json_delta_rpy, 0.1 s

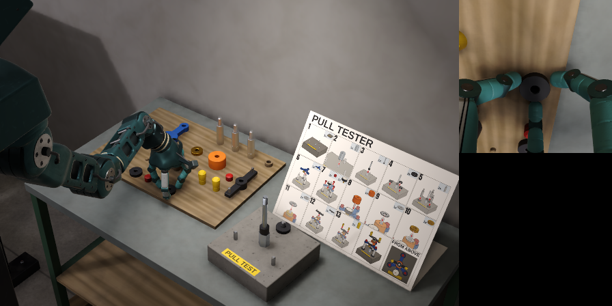R 617 81 27, 0 0 -100, -84 55 1, 40, tips 0 -28 152, 25 14 152, -24 14 152. Base. Camera -562 -813 1271, 68 40 -61, 50 -87 -1

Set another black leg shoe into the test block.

{"arm": {"grip": 0.22, "thumb": {"thumb_x": 0.0, "thumb_y": 1.3, "thumb_z": 0.0}, "index": {"index_x": -1.9, "index_y": -1.1, "index_z": 0.0}, "middle": {"middle_x": 1.1, "middle_y": -0.6, "middle_z": 0.0}}}
